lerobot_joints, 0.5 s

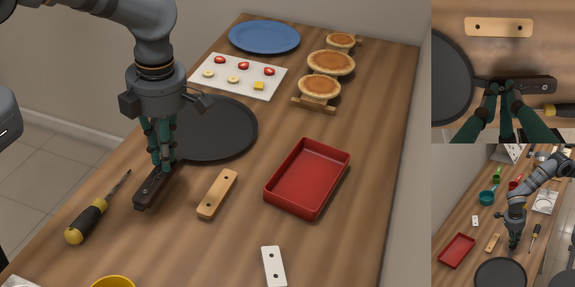R joints 55 -109 47 74 -19 70 172, 418 234 65, 0 0 -100, 67 -74 0, 16. Torso joints 780. Camera 757 -301 647, -30 70 -65, 91 41 1
{"j1.pos": 55.0, "j2.pos": -108.8, "j3.pos": 46.9, "j4.pos": 73.8, "j5.pos": -19.4, "j6.pos": 69.5, "j7.pos": 172.2, "grip.pos": 13, "t1.pos": 780.4}

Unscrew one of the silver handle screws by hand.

{"j1.pos": 56.5, "j2.pos": -110.0, "j3.pos": 47.4, "j4.pos": 72.8, "j5.pos": -19.3, "j6.pos": 69.6, "j7.pos": 172.1, "grip.pos": 13, "t1.pos": 780.3}
